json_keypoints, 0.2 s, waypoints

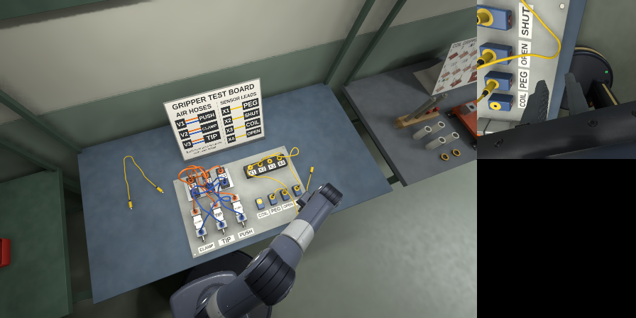R 267 -440 130, -4 8 -100, -90 -45 0, 25. Base. Camera 209 -102 1086, 35 -16 -92, -34 -94 3
{"arm": {"points": [271.4, -449.5, 249.8, 287.1, -430.3, 130.2, 247.2, -450.2, 130.1]}, "base": [0.0, 0.0, 0.000]}

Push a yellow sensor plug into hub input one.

{"arm": {"points": [277.1, -478.8, 246.4, 294.0, -448.2, 129.5, 250.5, -457.7, 129.2]}, "base": [0.0, 0.1, 0.000]}
